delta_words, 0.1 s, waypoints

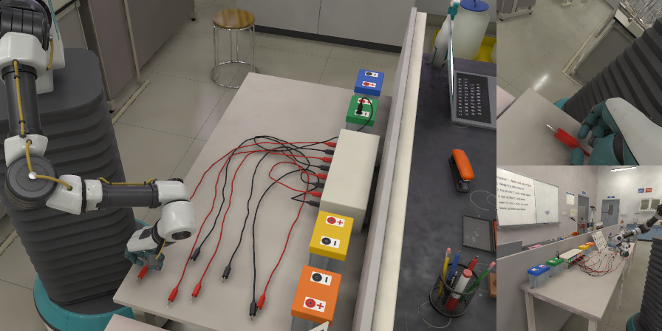R -255 1014 733, 0 100 0, -95 0 32, 5, tips 17 32 106, 18 61 108, 6 43 74, -10 40 66, -21 39 60. Base. Camera 1019, 0 67 74, 100 0 0

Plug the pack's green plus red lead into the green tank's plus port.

R down 10 tipaway 0 close 4t500502500i501492500m499500500r500500500l500501499 B500500500
